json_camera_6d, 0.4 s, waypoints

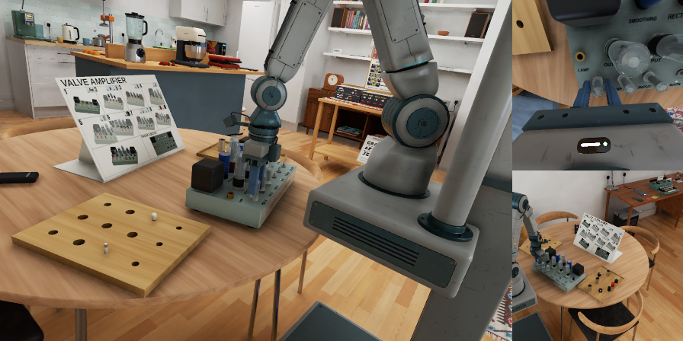R -2 39 758, -13 93 35, 34 -29 89, 27. Base. Camera 1128, 13 -93 -35
{"arm": {"position": [-0.002, 0.039, 0.758], "rotation": [-0.931, -0.235, 0.280, 0.342, -0.292, 0.893], "gripper": 0.027}, "base": [0.000, 0.000, 0.000]}

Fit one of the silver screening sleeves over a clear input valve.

{"arm": {"position": [-0.001, 0.030, 0.755], "rotation": [-0.931, -0.235, 0.280, 0.342, -0.292, 0.893], "gripper": 0.030}, "base": [0.000, 0.000, 0.000]}
